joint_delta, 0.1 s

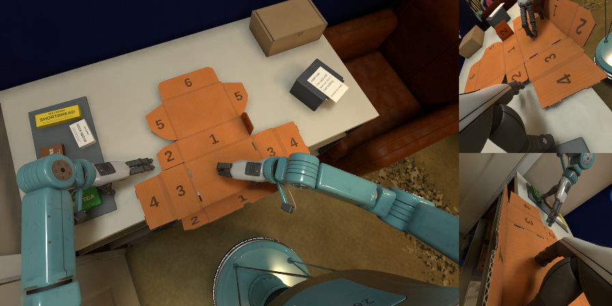R joints 29 19 -46 107 24 -63 -5, 456 -19 768, 16 -1 -99, 58 81 9, 93, tips 15 -7 124, 21 101 126, 4 101 125. L joints 57 33 -41 60 70 -81 -65, 562 300 780, -7 25 -97, -24 94 26, 96, tips 21 -26 124, 27 -143 96, 4 -153 102. Torso joints 271. Base. Camera 345 125 1454, 25 -20 -95, -43 -90 8

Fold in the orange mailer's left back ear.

R454512488534402562505499t500500500i500500500m500500500 L498491498486495512493500t502501500i500501501
